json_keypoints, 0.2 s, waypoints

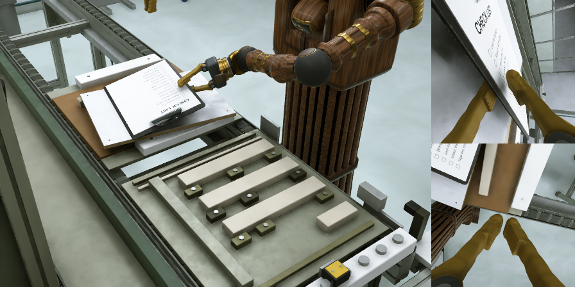R 457 -400 1172, 0 0 -100, 0 -100 0, 4. L 508 -120 1027, 84 -40 -36, 33 -15 93, 11. Camera 1177 1018 1784, -46 -66 -59, -82 57 0
{"right": {"points": [457.5, -399.7, 1291.6, 457.2, -387.8, 1171.7, 457.1, -411.6, 1171.6]}, "left": {"points": [407.2, -72.8, 1070.6, 513.5, -122.7, 1041.6, 503.4, -117.9, 1012.7]}}

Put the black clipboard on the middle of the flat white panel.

{"right": {"points": [456.8, -399.3, 1291.8, 456.6, -367.4, 1171.8, 456.3, -431.2, 1171.8]}, "left": {"points": [411.2, -75.0, 1075.1, 523.5, -127.7, 1058.1, 497.0, -115.4, 993.4]}}
